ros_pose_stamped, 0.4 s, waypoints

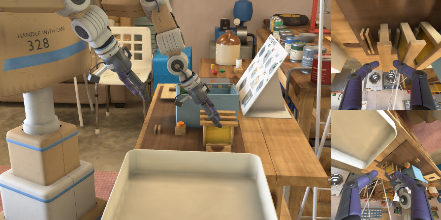R 475 -74 264, 26 48 -84, -88 47 0, 37, tips 0 -27 146, 0 26 146. L 590 214 103, 52 24 -82, -42 91 0, 31, tips 0 24 146, 0 -23 147. Base. Camera 1049 -942 608, -46 81 -35, 87 49 0
right_pose: {position: {x: 0.4751, y: -0.0737, z: 0.2638}, orientation: {x: -0.492, y: 0.824, z: 0.145, w: 0.242}}
right_gripper: {position: 0.0368}
right_thumb: {thumb_x: 0.0000, thumb_y: -0.0271, thumb_z: 0.1459}
right_index: {index_x: 0.0000, index_y: 0.0263, index_z: 0.1464}
left_pose: {position: {x: 0.5900, y: 0.2144, z: 0.1027}, orientation: {x: -0.203, y: 0.932, z: 0.066, w: 0.293}}
left_gripper: {position: 0.0313}
left_thumb: {thumb_x: 0.0000, thumb_y: 0.0244, thumb_z: 0.1461}
left_index: {index_x: 0.0000, index_y: -0.0235, index_z: 0.1466}
base: {forward: 0.0000, left: 0.0000, turn_left: 0.000}

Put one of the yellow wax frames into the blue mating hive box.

right_pose: {position: {x: 0.4752, y: -0.0738, z: 0.2645}, orientation: {x: -0.492, y: 0.824, z: 0.145, w: 0.242}}
right_gripper: {position: 0.0364}
right_thumb: {thumb_x: 0.0000, thumb_y: -0.0262, thumb_z: 0.1454}
right_index: {index_x: 0.0000, index_y: 0.0261, index_z: 0.1465}
left_pose: {position: {x: 0.5891, y: 0.2154, z: 0.1027}, orientation: {x: -0.202, y: 0.932, z: 0.066, w: 0.293}}
left_gripper: {position: 0.0315}
left_thumb: {thumb_x: 0.0000, thumb_y: 0.0244, thumb_z: 0.1460}
left_index: {index_x: 0.0000, index_y: -0.0229, index_z: 0.1465}
base: {forward: 0.0000, left: 0.0001, turn_left: 0.000}
